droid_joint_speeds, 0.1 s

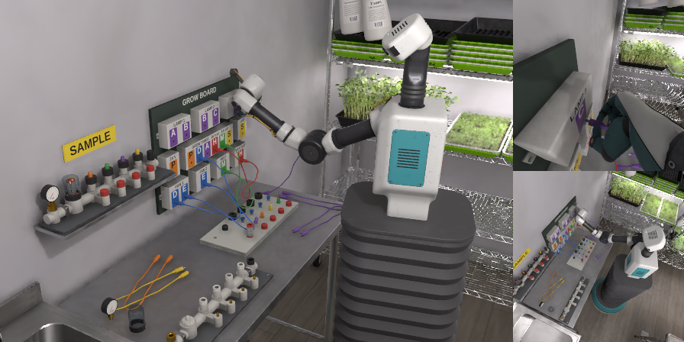R joints 53 15 69 -33 -96 98, 606 -487 320, 52 -18 -84, -32 -95 0, 2, tips 18 33 107, 19 55 109, 6 45 62, -10 43 56, -22 42 51. Torso joints 430. Base. Camera 24 1455 975, 24 -88 -40, -96 -26 0

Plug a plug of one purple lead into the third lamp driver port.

[0.09, -0.02, -0.14, -0.02, 0.04, 0.01, 1.00, 0.000, 0.000, 0.000, 0.000, 0.000, 0.000, 0.000, 0.000, 0.000, 0.000, 0.000, 0.000, 0.000, 0.000, 0.000, 0.000, 0.000, 0.000, 0.00]
